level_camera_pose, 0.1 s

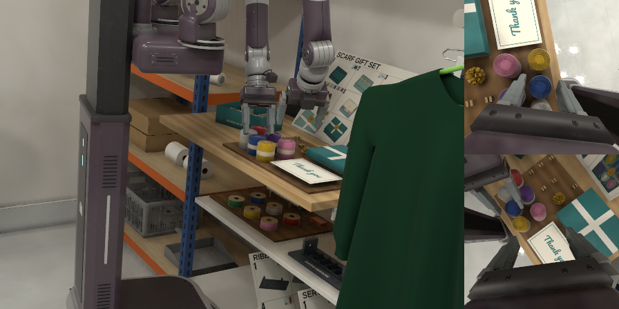R 220 420 1685, -4 87 49, 99 -1 10, 94. L 124 489 1786, 10 89 -45, -98 0 -21, 61. Base. Camera 568, 3 30 95, 99 -10 0
R555605671496587549599499510094 L531622697510589455402500479061 B500500500

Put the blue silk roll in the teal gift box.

L531624696510589455402500479061
